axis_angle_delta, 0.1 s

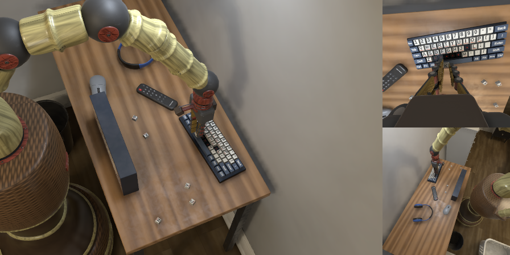R 653 84 76, -1 1 -100, 27 -96 -1, 15. Base. Camera 456 -691 1401, 11 51 -85, 99 -13 5

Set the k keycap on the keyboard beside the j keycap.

position: 4.4 -3.6 -0.1; rotation: -0.13 -0.10 0.99 4.1; gripper: 1.4
base: 0.0 0.0 0.0
